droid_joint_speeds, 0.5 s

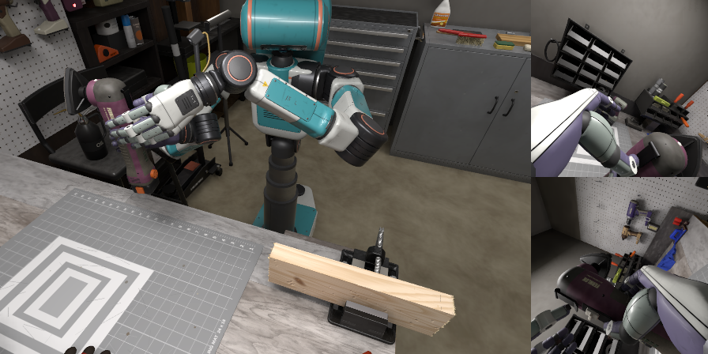R joints 53 27 -42 123 -46 -89 154, 601 -182 277, 93 12 35, 13 -99 -1, 44, tips 14 15 122, 20 74 123, 3 74 123, -13 73 120, -29 73 107. L joints 98 20 -60 93 52 -56 114, 637 -124 350, 19 -93 -33, -98 -20 0, 80, tips 13 0 122, 21 -94 121, 4 -95 123, -13 -96 119, -28 -95 102. Torso joints 302. Camera 1033 293 634, -72 -26 -64, -35 94 1

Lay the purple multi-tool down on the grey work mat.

[0.00, 0.00, 0.00, 0.00, 0.00, 0.00, 0.00, 0.68, 0.000, 0.000, 0.000, 0.000, 0.000, 0.000, 0.000, 0.000, 0.000, 0.000, 0.000, 0.000, 0.000, 0.000, 0.000, -0.02, -0.01, -0.03, 0.01, -0.07, 0.07, 0.09, 0.14, 0.003, 0.001, 0.000, 0.000, 0.000, 0.000, 0.000, 0.000, 0.000, 0.000, 0.000, 0.000, 0.000, 0.000, 0.000, 0.000]
